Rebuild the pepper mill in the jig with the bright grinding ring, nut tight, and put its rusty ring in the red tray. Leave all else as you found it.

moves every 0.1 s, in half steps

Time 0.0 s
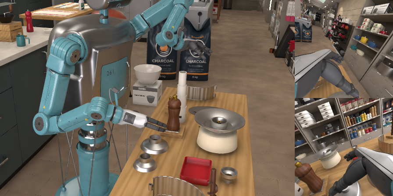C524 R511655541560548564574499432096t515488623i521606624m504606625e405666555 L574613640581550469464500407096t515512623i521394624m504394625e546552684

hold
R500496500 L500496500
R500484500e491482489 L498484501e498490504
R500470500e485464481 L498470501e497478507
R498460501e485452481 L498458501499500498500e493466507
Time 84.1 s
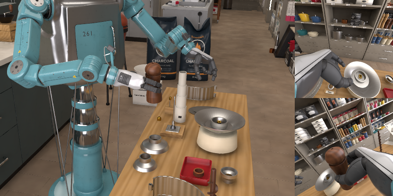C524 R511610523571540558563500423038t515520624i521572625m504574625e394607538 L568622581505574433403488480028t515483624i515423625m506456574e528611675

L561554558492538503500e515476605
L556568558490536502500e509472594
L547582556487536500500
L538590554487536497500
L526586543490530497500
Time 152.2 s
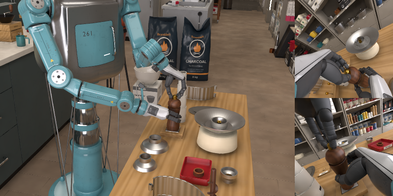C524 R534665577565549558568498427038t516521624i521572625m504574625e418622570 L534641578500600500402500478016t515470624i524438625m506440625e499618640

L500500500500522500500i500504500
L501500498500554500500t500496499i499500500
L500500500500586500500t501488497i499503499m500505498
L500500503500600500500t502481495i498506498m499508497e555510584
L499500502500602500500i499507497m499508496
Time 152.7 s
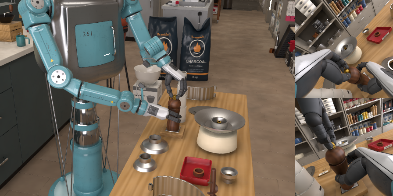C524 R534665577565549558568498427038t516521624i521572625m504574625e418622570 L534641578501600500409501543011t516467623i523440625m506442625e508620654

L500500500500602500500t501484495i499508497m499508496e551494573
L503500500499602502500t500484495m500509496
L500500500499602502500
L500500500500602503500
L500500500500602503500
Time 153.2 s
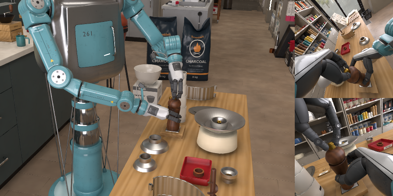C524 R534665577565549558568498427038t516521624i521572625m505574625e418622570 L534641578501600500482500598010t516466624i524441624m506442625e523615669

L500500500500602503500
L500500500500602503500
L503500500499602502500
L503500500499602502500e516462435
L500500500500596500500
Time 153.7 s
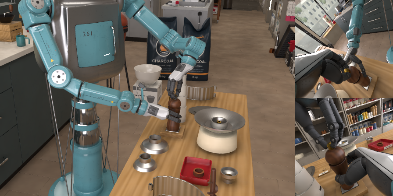C524 R534665577565549558568498427038t516520624i521572625m505574625e418622570 L535641578500600500569500572010t517466624i524440625m506442625e533603662

L497498500500562500500
Lt498487496i499507498m500507497
Lt497489496i499506498m500506497
Lt498487496i498507498m500507497
Lt498485494i498508497m500508496
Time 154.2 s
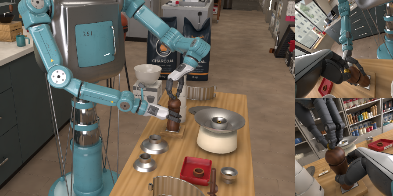C524 R534665577565549558568498427038t516520624i521572625m505574625e418622570 L534641578500600500581500558010t516467624i524440625m506442625e534600655

L500500500500504500500t499484494i498509497
L500500500500528500500
L500500500500550500500
L500500500500540500500
hold
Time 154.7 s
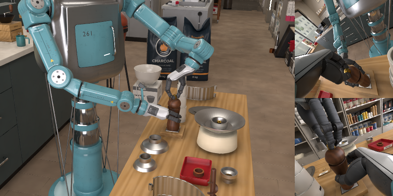C524 R534665577565549558568498427038t516520624i521572625m505574625e418622570 L534641577499600499593501536010t516466623i523439625m506444624e533596648

Rm499493499 L500498503
hold
hold
L500500500501528498500t498484495
L500500500501552498500
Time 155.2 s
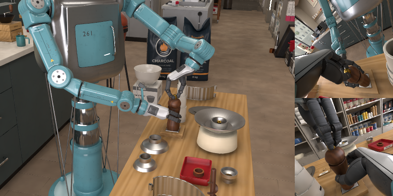C524 R534665577565549558568498427038t515520624i521572625m504574625e418622570 L535641577499600500597501522010t516466624i523440625m506444624e533594645

L500498500501540498500
hold
L500498503500504500500
hold
Lt497484494m500505498
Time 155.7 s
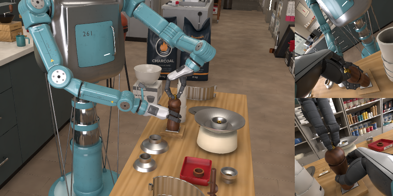C524 R534665577565549558568498427038t515520624i521572625m504574625e418622570 L534641577499600500600501510010t516466624i523440625m506444624e532591640

L500500500501502498500
L500500503501518498500
L499500502500532500500
L500500500500526500500
hold
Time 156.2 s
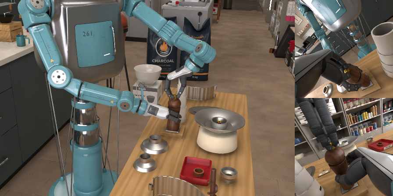C524 R534665577565549558568498427038t515520624i521572625m504574625e418622570 L534641577499600500600501493009t515466624i523439625m506445624e530588635

hold
hold
hold
Lt499489496i499507498m500503499
L500500503501496498500t500497499i500502499m500501499
L500500503501490498500t500501500i500499500m500499500
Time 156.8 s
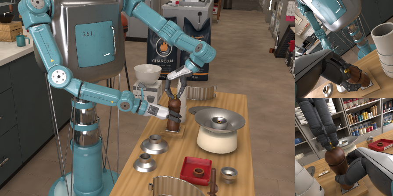C524 R534665577565549558568498427038t515520624i521572625m504574625e418622570 L534641577499600500600501494011t515467624i524439625m506445624e530588635

L502500501501478498500t500501500i500498500m500498500e515510529
L500500500500446500500t500501500i500498500m500497500
L500500500500416500500t500502500i500497500m500497500
L500500503500402500500t500504500i500496500m500493500
L500500503498400499500t500505500m500491500
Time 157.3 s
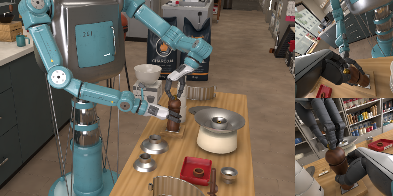C524 R534665577565549558568498427038t515520624i521572625m503574626e418622570 L534641578500600501584499554020t515471624i524435625m506438624e535597651

L500500500497400500500t500503500m501491500
L500498500497400500500m501495500
L500498500499400502500m500499500
L498498499497402500500m500501500
Rt500520496i500488497m501492498 L498498499497402500500
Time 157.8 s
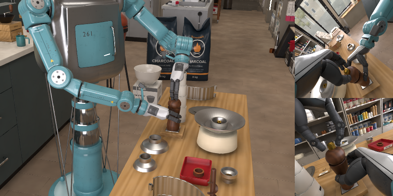C524 R534665577565549558568498427038t515520624i521572625m504574626e418622570 L535641578500600500508500600025t515473624i524434625m506432624e532606670

L498498499497408500500m500501501e461540509
L498500499499442502500
L500500500500478500500
hold
hold
Lt500498501i500502501m500503500
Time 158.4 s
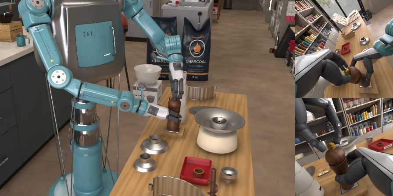C524 R534665577564549558568498427038t515520624i522572625m504574626e418622570 L535641578500600500473500596025t515473624i524434625m506433625e527612671

L497500500502502501500t500496500i500504500m500505500
L497502500i500505500m500505500
L498502499500502500500t500495500i500506500m500506500
Lt500496500i500505500
L500500500500504500500t500496500
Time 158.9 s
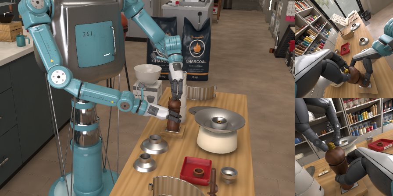C524 R534665577564549558568498427038t515520624i522572625m504574625e418622570 L534641577500600500474500597013t515468625i524440626m506440626e527612671

Li500502499m500502499
L500500500500506500500t501490497i499505498m500505497
L500500500500508500500t502483494i498508497m499509496
L500500500500516500500t502482493i498509497m499509496
L500500500500546500500t502482493i498510497m499510496
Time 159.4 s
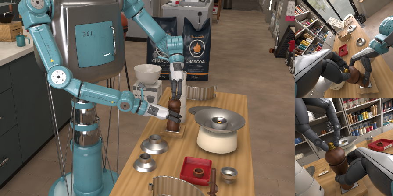C524 R534665577564549558568498427038t515520624i522572625m504574625e418622570 L534641578500600500486500599010t516466624i523441625m506442625e528611671

L500498500500570500500
L500498500500552500500t500482494
L500498500t497483494m500507497
Lt496484494m501506497
Lt495483494
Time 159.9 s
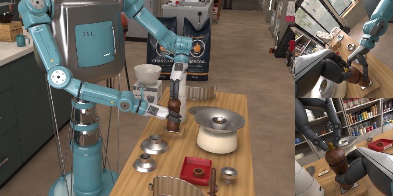C524 R534665577565549558568498427038t515520624i522572625m504574625e418622570 L534641578500600500516500599009t519466624i523440626m506443625e532606671

Lt495484494
Lt494485494m500506497
Lt494485495i499510497m500505498
Lt493486495
hold
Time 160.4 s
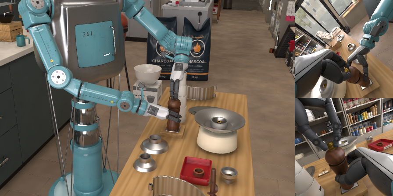C524 R534665577565549558568498427038t515520624i522572625m504574625e418622570 L534641578500600500516500599010t518467624i524441626m506443625e532606671

Rt501520495 Li498509497
hold
Lt493487496i498508497m500504498
L499500502500518500500t493488496i499508497
L499500502500544500500
L500498500500548500500
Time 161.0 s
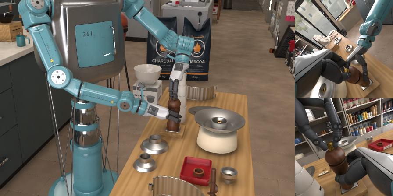C524 R534665577565549558568498427038t515520624i522572625m504574625e418622570 L534641578500600500530500595011t516467624i524440626m506442625e533605669

L500498500500528500500
Lt500489497
Lt501490497m500503499
hold
Rt502519496i499490498m500493499 Lt501491497m500502499
Rt501509498i499495499m500497499 Lt500496499i499504499m500501499
Rt499500500i500501500m500501500 Lt499500500i500499500m500500499
Rt500499500 Lt500501500m500499500
Rt500499500i500502500m500502500 Lt500502500i500499500m500498500
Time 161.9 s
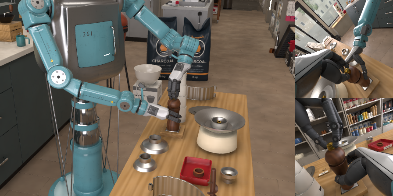C524 R534665577565549558568498427041t515518624i522573625m504575625e418622570 L534641578500600500541500591012t512467624i525438626m506442625e534603667

Rt500499500i500502500m500502500 Lt500502500i500498500m500497500
Rt500497500i500503500m500504500 Lt500503500i500497500m500496500
Rt500491500i500509500m500508500 Lt501509500i499491499m500488500
Rt500487500i500515500m500513500 Lt503514500i499487499m500482499
Rt500487500i500515500m500513500 Lt503515500i499486499m500482500
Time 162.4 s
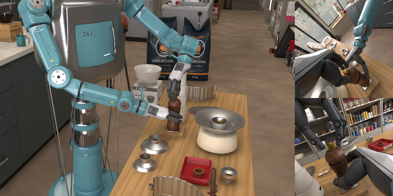C524 R534665577565549558568498427063t515508625i522585626m504586625e418622570 L534641578500600500541500591036t513478624i524428625m506427624e534603667

Lm500490500
Li500495500m500497501
hold
hold
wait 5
R495500496 L500496500
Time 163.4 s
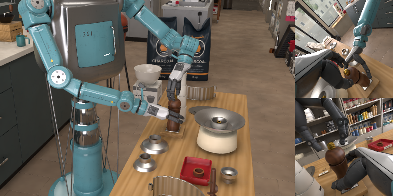C524 R534665577565549558568498427075t515502624i522592625m504592625e418622570 L534641578500600500541500591050t514486624i524421625m506421625e534603667

R488498490 L500490500
R474496478 L499476502
R462494468 L497462500500498500500
R454488461 L489454504500496500500
R451480458e447492455 L478454510502490501500
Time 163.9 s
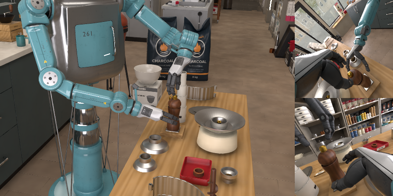C524 R527663570565549558568498427075t515502624i522592625m504592625e409622564 L533634578500600500540500592050t514486624i524421625m506421625e536601668

R445468453 L460456519502482501500
R440454447 L440458527500474500500
R445456453 L425460533500470500500
R459466465 L423460534500468500500
R477480481 L438466529499472502500
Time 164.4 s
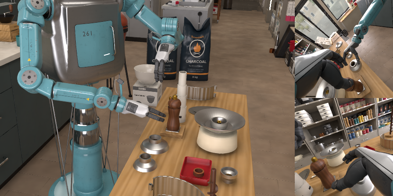C524 R513653558565549558568498426075t515501624i522592625m504592625e394619552 L517622585501600500517500599050t514486624i524421625m506421625e535603673

L458476519500480503500
L475488510502490501500
R500500500
L497498500
R500500500
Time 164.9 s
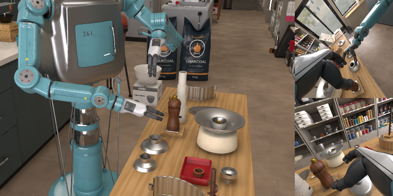C524 R512652557565549558568498427075t515501624i522592625m504592625e393618551 L511619588500600500508500600050t514486624i524421625m506421625e534604672

hold
hold
hold
hold
hold
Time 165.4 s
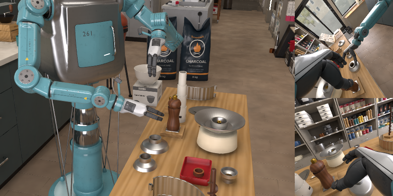C524 R512652557565549558568498427075t515501624i522592625m504592625e393618551 L511619588500600500508500600050t514486624i524421625m506421625e534604672

hold
hold
hold
hold
hold
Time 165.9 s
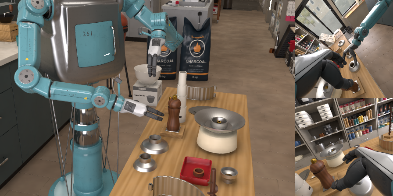C524 R512652557565549558568498427075t515501624i522592625m504592625e393618551 L511619588500600500508500600050t514486624i524421625m506421625e534604672

done
